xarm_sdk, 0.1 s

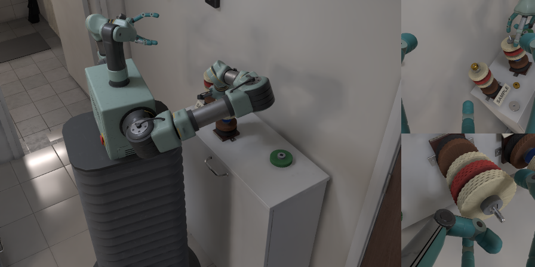R 448 89 191, 27 36 -89, 53 71 45, 91, tips 0 27 98, 58 33 147, -58 33 147. L 252 381 405, 86 -49 -14, -50 -87 -2, 129, tips 0 73 147, 63 -36 147, -63 -36 147. Base. Camera -183 -1300 1307, 27 72 -64, 93 -37 -2
right.set_servo_cartesian([448.3, 89.1, 191.4, 153.0, 0.0, 143.2])
right.set_gripper_position(546)
right.move_thumb(0.0, 27.1, 97.8)
right.move_index(58.2, 33.4, 146.8)
right.move_middle(-57.9, 33.2, 146.6)
left.set_servo_cartesian([251.7, 380.8, 405.2, -170.7, -82.1, -39.2])
left.set_gripper_position(771)
left.move_thumb(0.0, 72.7, 146.9)
left.move_index(62.6, -36.2, 147.0)
left.move_middle(-62.6, -36.2, 147.0)
base.move(0.0, 0.0, 0.0)

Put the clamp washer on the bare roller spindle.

right.set_servo_cartesian([434.3, 53.5, 229.0, 153.4, -0.2, 131.6])
right.move_thumb(0.0, 27.1, 98.8)
right.move_index(58.7, 33.3, 147.0)
right.move_middle(-58.6, 33.7, 147.1)
left.set_servo_cartesian([278.5, 377.4, 365.0, -162.8, -71.9, -51.7])
left.set_gripper_position(679)
left.move_thumb(0.0, 65.5, 146.9)
left.move_index(53.5, -30.9, 147.0)
left.move_middle(-53.4, -30.9, 147.0)
